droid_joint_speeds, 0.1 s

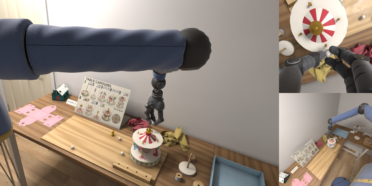R joints 96 39 -119 90 -63 1 62, 834 -311 983, 5 -2 -100, 19 98 -1, 3, tips 0 -12 176, 15 18 178, -15 9 177. Torso joints 895. Base. Camera 16 -803 1645, 71 54 -45, 64 -76 10

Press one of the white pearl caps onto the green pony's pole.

[-0.03, 0.00, -0.03, -0.02, 0.07, -0.02, 0.00, 1.00, 0.000, 0.000, 0.000, 0.000, 0.000, 0.000, 0.000, 0.000, 0.000, -0.007, 0.000, 0.000, 0.00]
